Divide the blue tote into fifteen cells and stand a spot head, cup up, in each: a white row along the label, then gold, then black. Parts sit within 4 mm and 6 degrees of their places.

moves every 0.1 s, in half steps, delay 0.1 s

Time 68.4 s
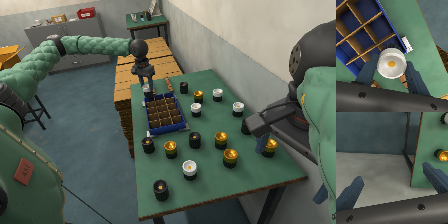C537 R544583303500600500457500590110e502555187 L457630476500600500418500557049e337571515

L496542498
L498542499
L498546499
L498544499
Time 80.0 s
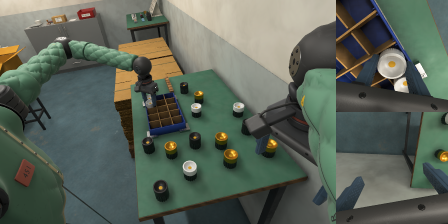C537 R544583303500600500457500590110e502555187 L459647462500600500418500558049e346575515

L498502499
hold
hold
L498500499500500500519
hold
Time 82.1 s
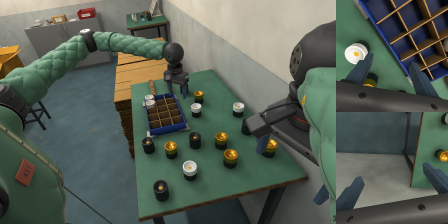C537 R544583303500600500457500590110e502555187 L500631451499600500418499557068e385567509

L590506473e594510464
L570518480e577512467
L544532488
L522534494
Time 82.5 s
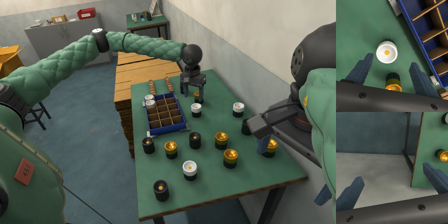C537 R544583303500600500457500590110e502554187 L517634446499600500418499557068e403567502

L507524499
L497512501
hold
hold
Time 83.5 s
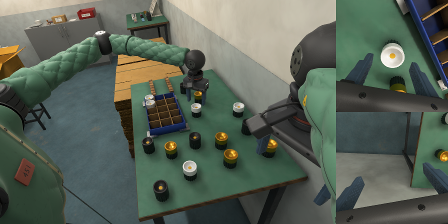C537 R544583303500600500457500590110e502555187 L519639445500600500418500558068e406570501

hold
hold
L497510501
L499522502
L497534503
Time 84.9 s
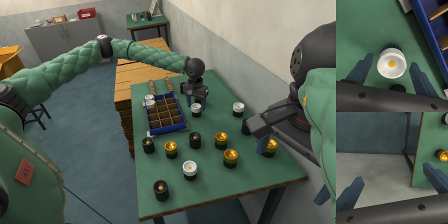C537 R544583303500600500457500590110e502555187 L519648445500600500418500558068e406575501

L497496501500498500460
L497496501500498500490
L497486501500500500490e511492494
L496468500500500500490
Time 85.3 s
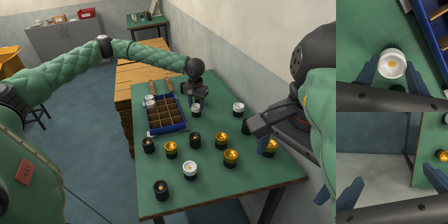C537 R544583303500600500457500590110e502555187 L519648446500600500418500557049e406574501

L485442500
L467422501
L444422504
L419434507e442476523
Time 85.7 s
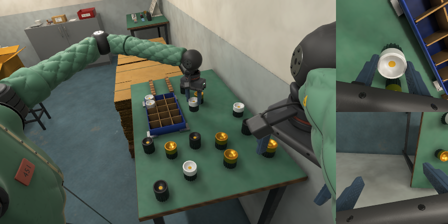C537 R544583303500600500457500590110e502555187 L515637446500600500418500557049e403570503

L401458508e430484527
L395476507e423498528
L391488506e419504526
L393496507e418508524
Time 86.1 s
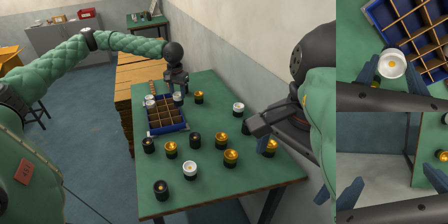C537 R544583303500600500457500590110e502554187 L495629447501600500418501557049e387566509

L391498506e418508519
L393498507e417508517
L404500507e419510516
L419500507
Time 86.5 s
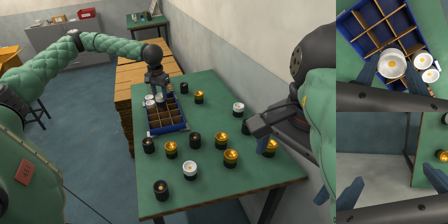C537 R544583303500600500457500590110e502555187 L473629448500600500418500557049e367567513

L438504502
L462506501
L480504500
hold
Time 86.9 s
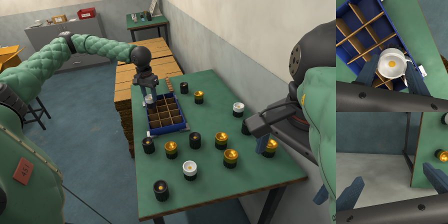C537 R544583303500600500457500590110e502554187 L462630449500600500418500557049e355569515

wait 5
L498498499
hold
hold
L498496499
L498500499
L498514499
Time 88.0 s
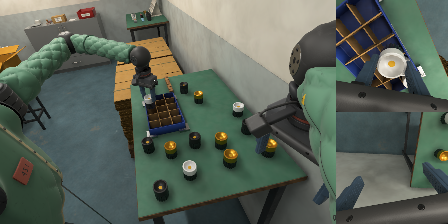C537 R544583303500600500457500590110e502554187 L462630449500600500418500557049e354569515

L498530499
L498538499
L500542500
L498546499e513514499
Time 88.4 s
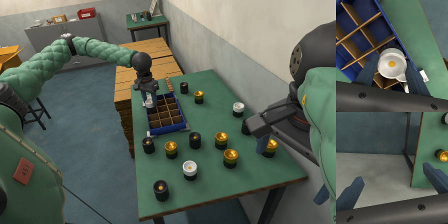C537 R544583303500600500457500590110e502554187 L462637449500600500418500557049e355571515

L497548501e511514500
L497538501501502498500e512516498
L498524499e508512501
L498510499e512508498
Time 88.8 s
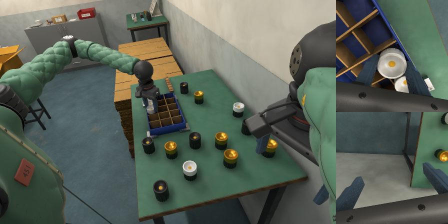C537 R544583303500600500457500590110e502555187 L462647449500600500418500557049e356574515

L498500499e512502498
Le512504498
hold
hold
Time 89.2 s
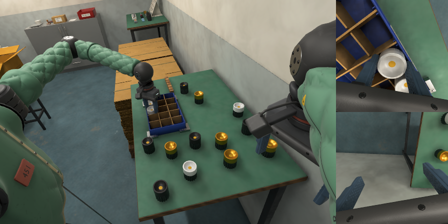C537 R544583303500600500457500590110e502555187 L462647449500600500418500557049e356575515

hold
hold
L498498499500500500519
hold
hold
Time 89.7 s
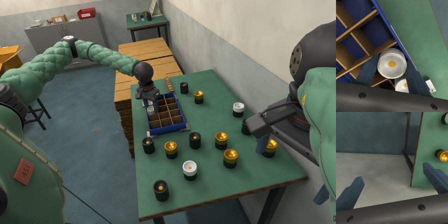C537 R544583303500600500457500590110e502554187 L462647449500600500418500557049e356574515

hold
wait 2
L497486501
L497466501
L501438498
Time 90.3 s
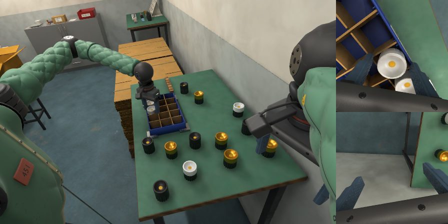C537 R544583303500600500457500590110e502554187 L462646449500600500418500558068e355574515

L507410499500502500500
L530410495500506500500e537464494
L564436492500510500500
L593466490500514500500
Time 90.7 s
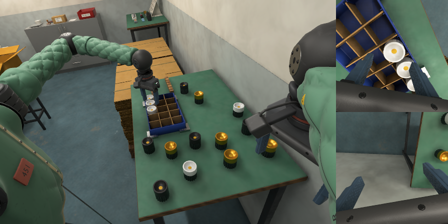C537 R544583303500600500457500590110e502555187 L465632448501600500419500559068e357569515

L607488489500514500500
L611496489500516500500
L608498487500516500500e609498473
L608496487501516498500e610494466
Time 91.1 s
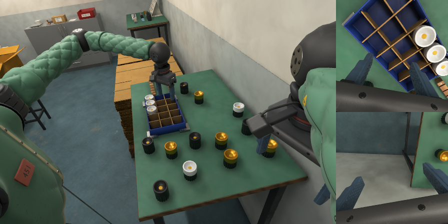C537 R545583303500600500457500590110e502555187 L486628446500600500426500567068e377566511

L607496489501516498500e604500464
L607500489501516498500e602504461
L611498489501516498500e604504455
L608498492501514498500e598506453
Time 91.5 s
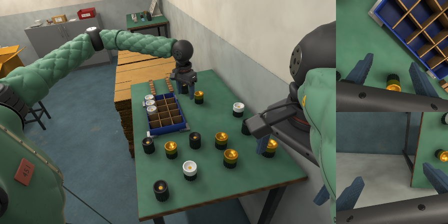C537 R544583303500600500457500590110e502555187 L510627444500600500434500575068e399565504

L609498490501514498500e601508445
L611498491501516498500e601510441
L611498490501516498500e602510435
L607496489501516498500e596512432
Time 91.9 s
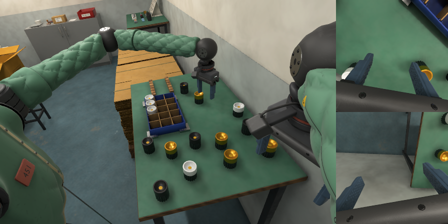C537 R544583303500600500457500590110e502555187 L533628441499600500443500582068e418565494

L607498489501516498500e597518426
L606500491501514498500e595518421
L604510490501514498500e596520413
L583526494501512498500e579526423
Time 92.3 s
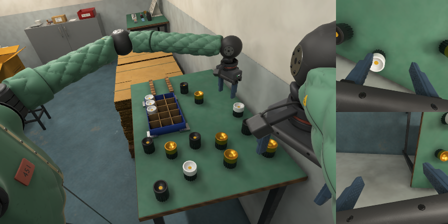C537 R544583303500600500457500590110e502554187 L557628439499600499453500588068e436567480

L551544498
L523548501
L506540502
L499522502
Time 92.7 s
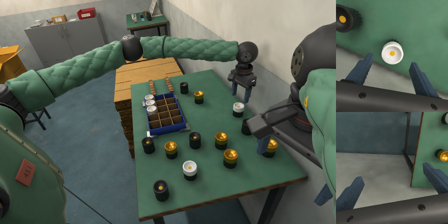C537 R544583303500600500457500590110e502554187 L569636438499600500457500590068e446571470

hold
hold
L496498500
hold
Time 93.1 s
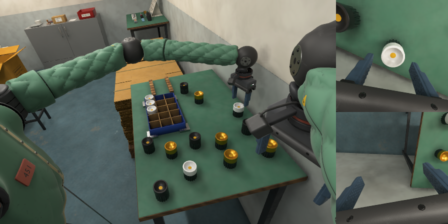C537 R544583303500600500457500590110e502554187 L570639438500600500457500590068e447573470

L497506503
L497516501
L497528501
L497534501
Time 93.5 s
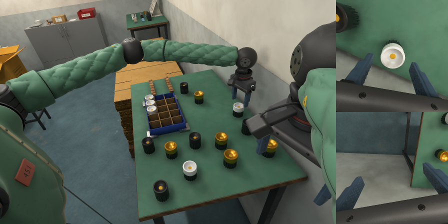C537 R544583303500600500457500590110e502554187 L570641438500600500457500590068e446574470

L497532501e513522484
L497522501
L496510500
hold
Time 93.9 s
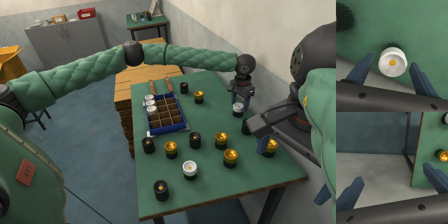C537 R544583303500600500457500590110e502555187 L570648438500600500457500590068e447577470

L497498501
hold
L497498501500502500500
hold
hold
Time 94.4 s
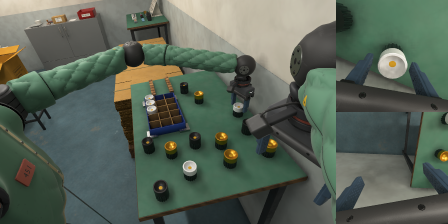C537 R544583303500600500457500590110e502555187 L570648438500600500458500591068e447577470

L497496501500500500460
L497496501500500500460
L498496499499500497460
L496496498499500497460
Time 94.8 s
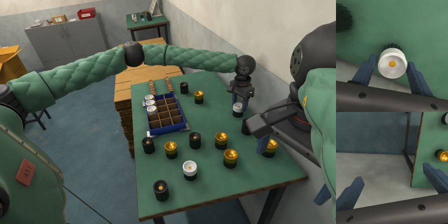C537 R544583303500600500457500590110e502555187 L570648438500600500458500591050e447577470

L496498500500500500490
L497498501500500500490
L497486501500500500490
L497466501
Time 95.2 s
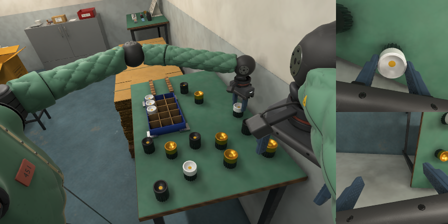C537 R544583303500600500457500590110e502555187 L569648438500600500458500591049e447578470

L485442500
L463422500500498500500e488466512
L436418501500494500500
L413434500500490500500
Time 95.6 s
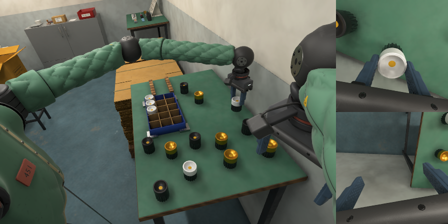C537 R544583303500600500457500590110e502555187 L565636438500600500457500590049e444572473

L398460500499486502500
L394478498499484502500e439490550
L390488497499482502500
L388494498499482502500
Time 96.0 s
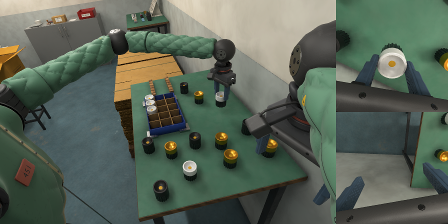C537 R544583303500600500457500590110e502555187 L544629437501600500448500586049e429566486

L388496498497482501500
L386498497498482499500e428504546
L388498498500482500500e431500540
L388496498499482502500e433498535
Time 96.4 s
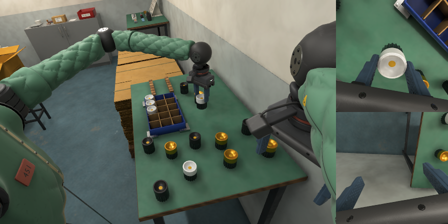C537 R544583303500600500457500590110e502555187 L522629436501600500438501578049e412566497

L388498498499480502500e429504535
L388498498499480502500e428504532
L388498498499482502500e429506529
L388500498499482502500e428508526
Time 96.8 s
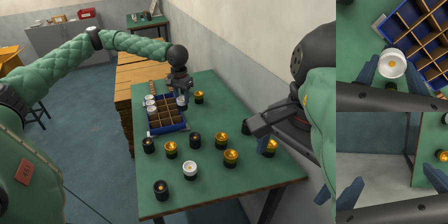C537 R544583303500600500457500590110e502554187 L499629436501600500427501569049e395565505

L388498498499482502500e427508523
L390498497499484502500e425510523
L401500497500486500500e429508520
L414500498e440508514
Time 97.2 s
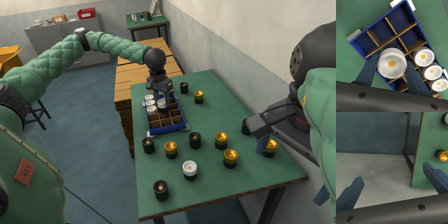C537 R544583303500600500457500590110e502555187 L476629435501600500420500560049e378566511

L437504499499496502500e459508509
L461506501
L480506500
hold
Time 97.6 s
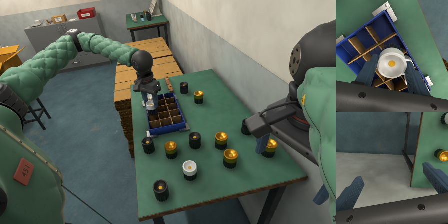C537 R544583303500600500457500590110e502555187 L465630435500600500418500557049e367567513

hold
hold
L496514500
L496532500
